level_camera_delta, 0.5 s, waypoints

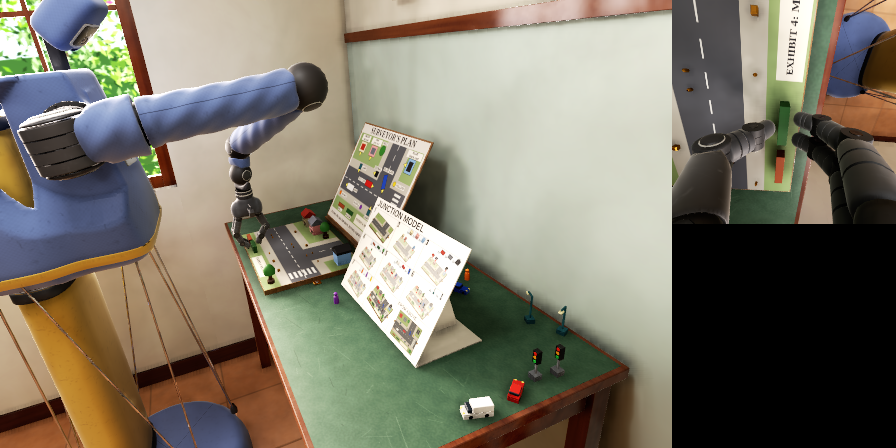R -376 642 1412, -3 100 6, -93 -1 -38, 22, tips 0 -23 176, 15 22 178, -15 22 178. Base. Camera 702, -4 39 92, 100 10 0

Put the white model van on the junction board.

R545446437500488500514t500493500i500507500m500507500
